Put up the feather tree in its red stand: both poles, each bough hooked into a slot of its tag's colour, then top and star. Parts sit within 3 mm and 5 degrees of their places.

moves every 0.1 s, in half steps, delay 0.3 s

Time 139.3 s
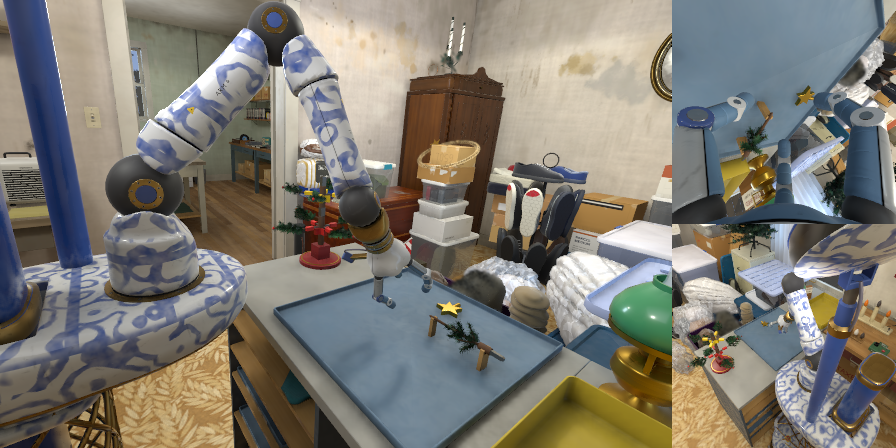C517 R542585415548581534566441547076t500454647i540523647m461523647e473465408

B500469500
B500459500
B500454500
B500454501
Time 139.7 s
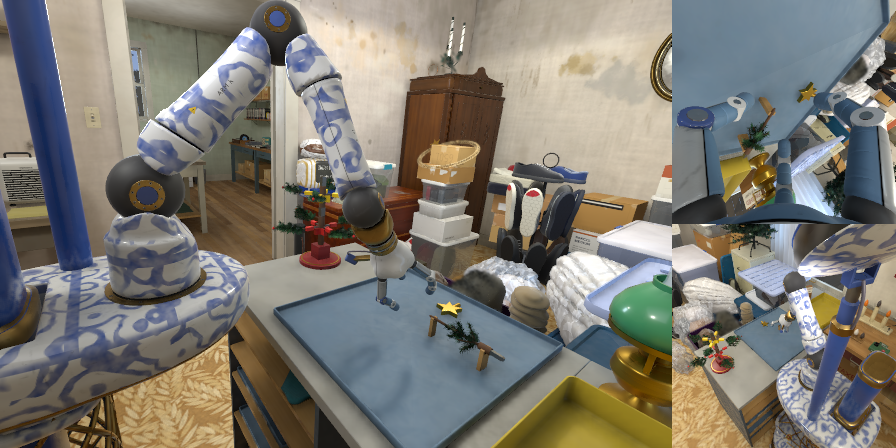C517 R545585412548581534565441548076t500454647i540523647m461523647e475465405

B500458501
B500467500
B500479500
hold
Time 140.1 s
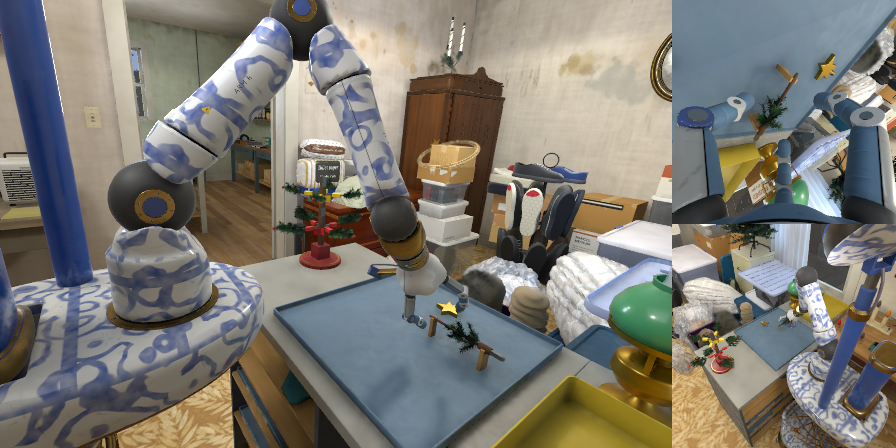C517 R556585396548581535565441548076t500454647i540523647m461523647e486465390

hold
hold
hold
hold
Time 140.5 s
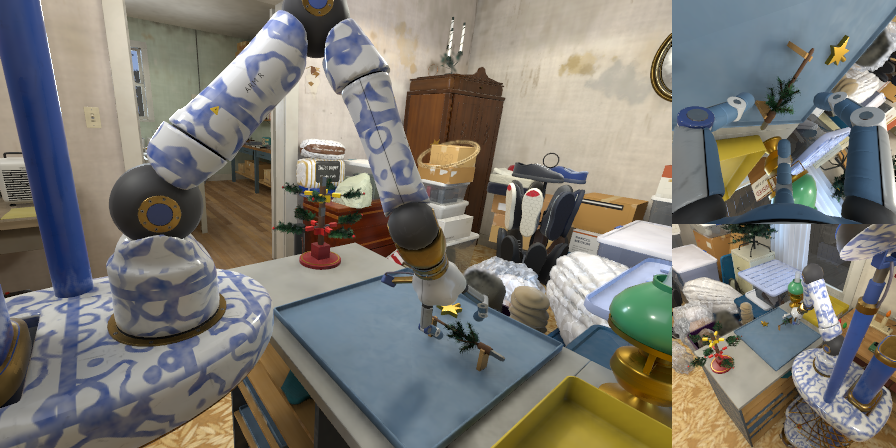C517 R560585390547581535565441548076t500454647i540523647m461523647e491465382

hold
R504506502
R511514505
R517524510498502501500
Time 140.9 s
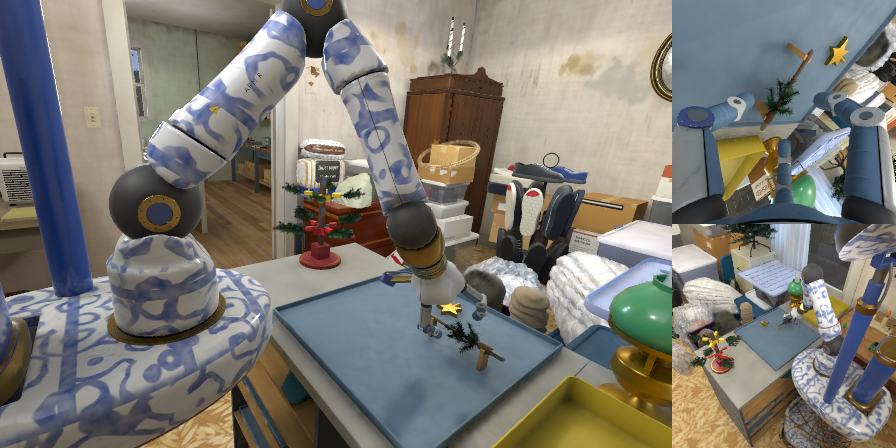C517 R560585391548581534565441548076t500454647i540523647m461523647e491465383

R524532513
R525538514
R524538513
R520536515
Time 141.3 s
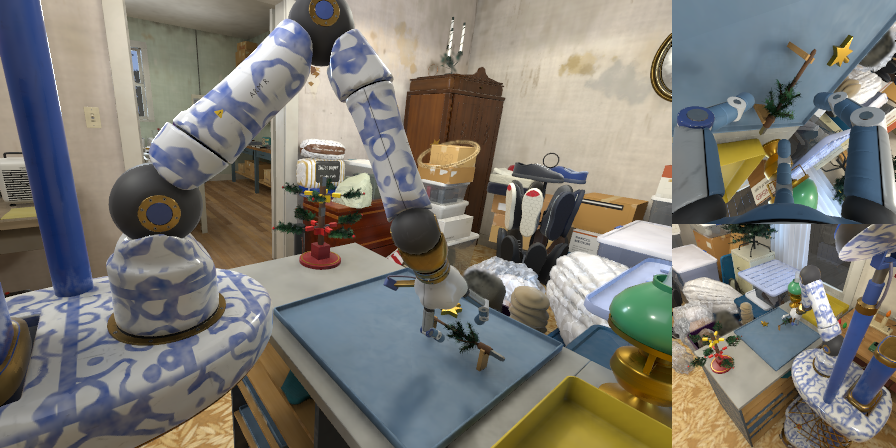C517 R563589392547581534566442548076t500454647i540523647m461523647e494467384

R518532514500502500500
R515526511
R509516506500500500500
R504506502
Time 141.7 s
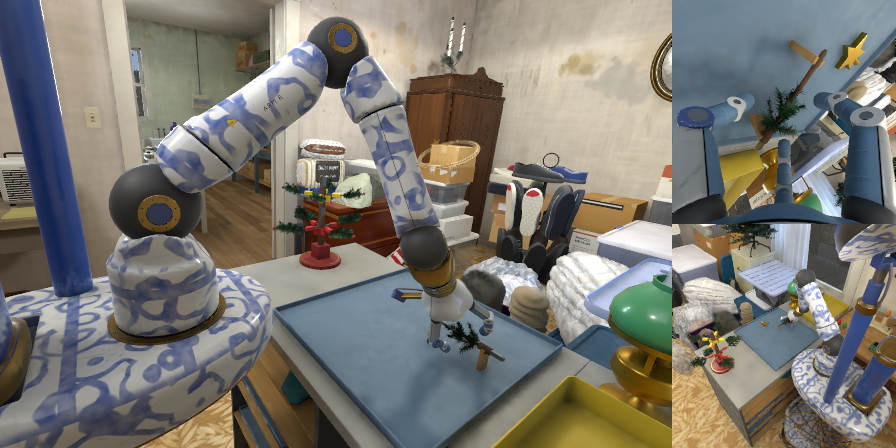C517 R567596394547582534566442547076t500454647i540523647m461523647e500475387

hold
R500500500
Rt500503500i497498500m503498500
Rt500505500i496497500m504497500
Rt500505500i496497500m504497500
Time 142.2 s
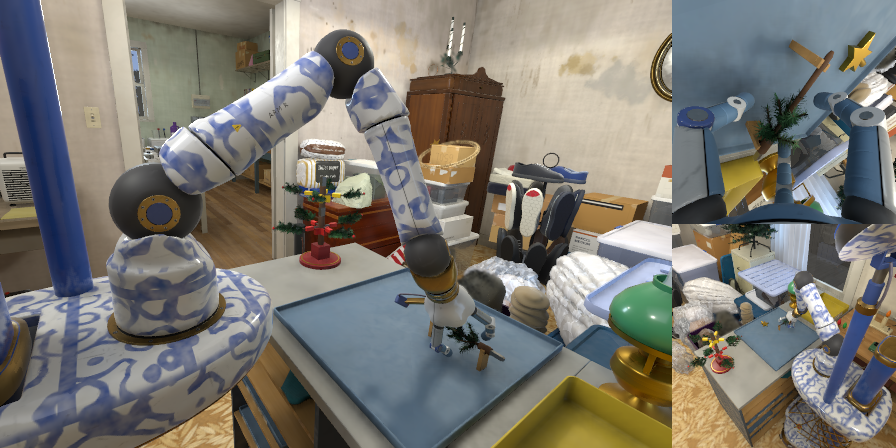C517 R569600396547582533567442547076t500454647i540523647m461523647e502478389

Rt500505500i495497500m505497500
Rt500505500i499500500m501500500
Rt500505500
Rt500501499i498499499m502499499
Rt500503499i493496498m507496498
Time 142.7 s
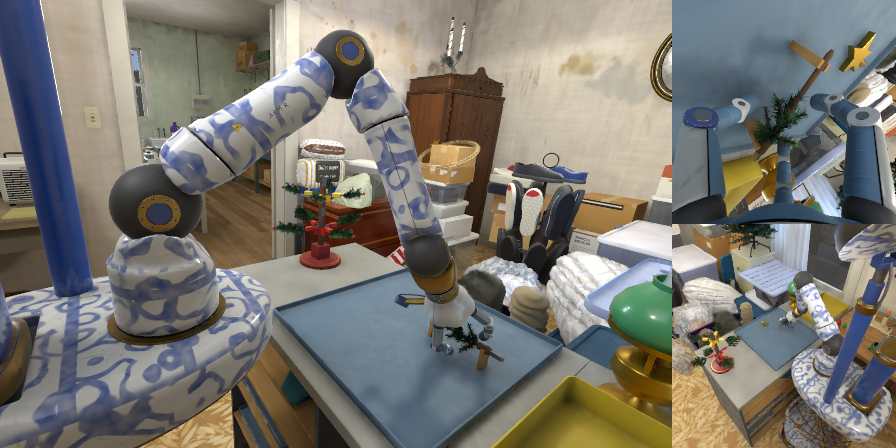C517 R569600396547582533567442547066t500460647i536521647m464520647e502478389

Rt500504499i491494498m509494498
Rt500505499m508495498
R500498500i493496499
R499488498
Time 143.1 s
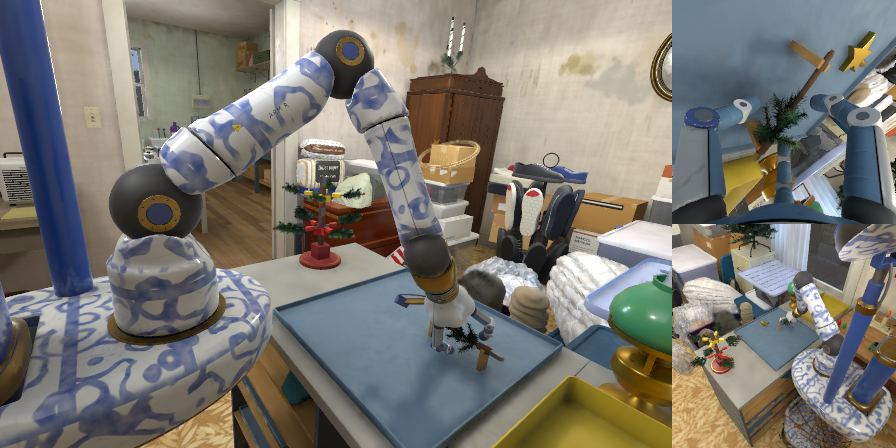C517 R569600396547582533567442547064t500461646i535521646m465520647e502478389

R499472498m507496499
R500452500
R500440500e467458482
R500446500
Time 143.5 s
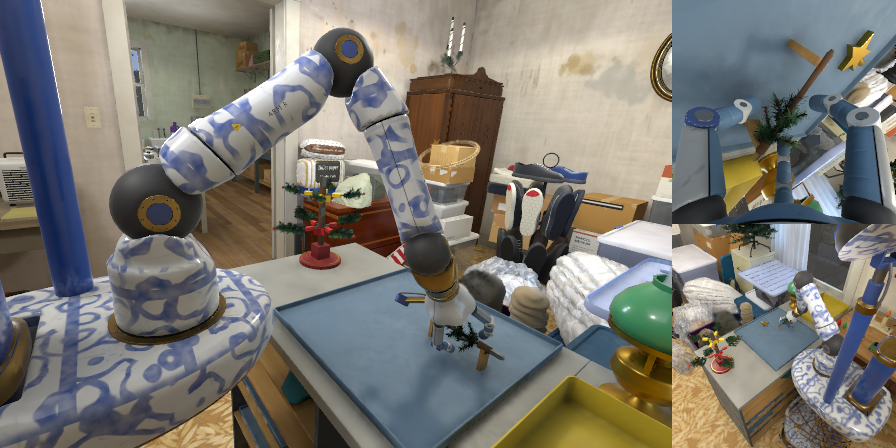C517 R569598396547582533567442547063t500461646i534520646m466520646e502478388

R500462500
R500480500
hold
hold
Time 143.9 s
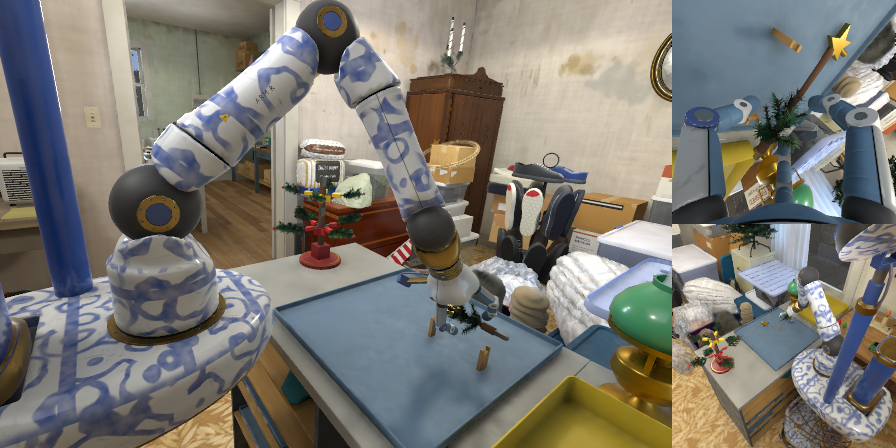C517 R569588396547582533566442547062t500461646i534520646m466520647e496470385

Ri496496499
R500498503
R490490514506502501500
R478478531511504502500m505495499
R459460553521506505500
R445448574527508507500
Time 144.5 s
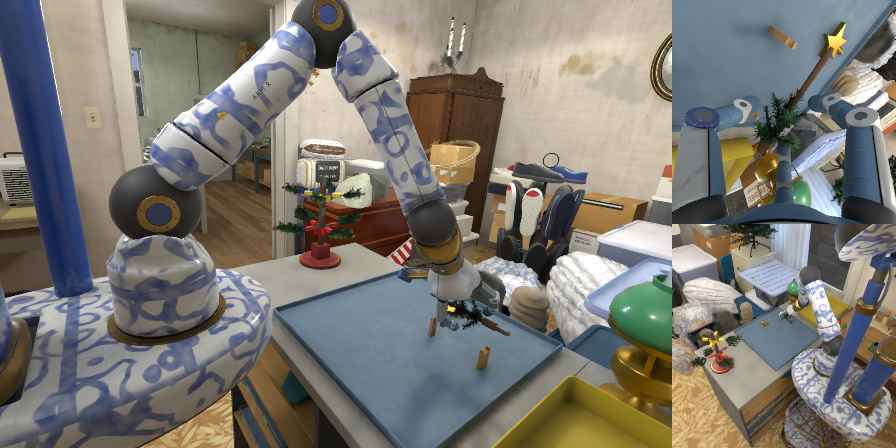C517 R569586396547582533566442547062t500461646i534519646m466520647e494468384

R437442584531508510500
R437440587533508511500
R435438588534506510500
R435438588534506510500
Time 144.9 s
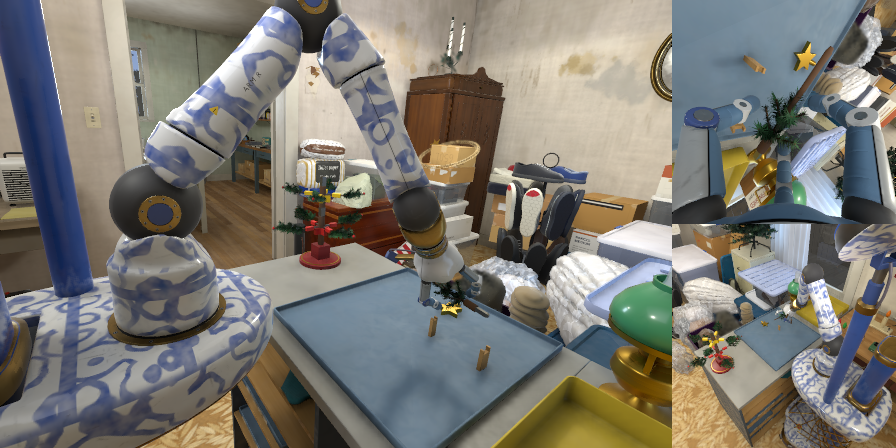C517 R562578407547578542570439536062t500461646i534519646m466520647e487462382

R436438590534506513500
R436438590535504514500m504494499
R438438588535502514500
R438438588534502513500
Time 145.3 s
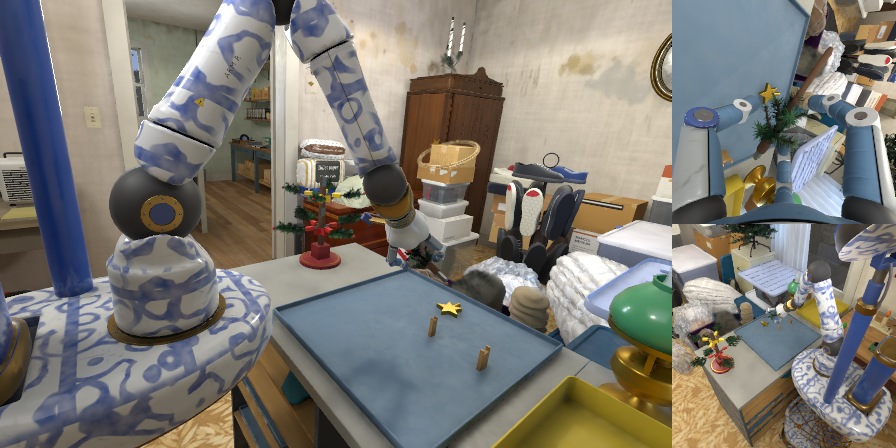C517 R548565426544569557576437517062t500461646i534519646m466520647e476455380

R437438587533500516500
R437438587534500517500
R437436587534500517500
R437436587533498518500
